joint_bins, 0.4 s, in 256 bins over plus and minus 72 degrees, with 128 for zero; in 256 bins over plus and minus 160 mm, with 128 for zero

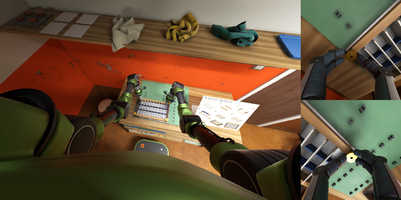R joints -11 25 53 26 -101 50, 560 -93 887, 7 -7 -99, 77 -63 10, 17, tips 0 -18 145, 12 14 146, -12 17 147. L joints 3 27 51 22 -109 36, 567 213 892, 4 1 -100, -78 -62 -4, 32, tips 0 25 146, 12 -24 147, -12 -24 146. Torso joints 803. Base. Camera 100 14 1789, 45 8 -89, 18 -98 0

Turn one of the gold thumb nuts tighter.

128 114 148 132 171 204 3 128 128 128 128 128 128 128 128 128 132 111 154 146 166 196 64 128 128 128 128 128 128 128 128 128 128 128 128 128
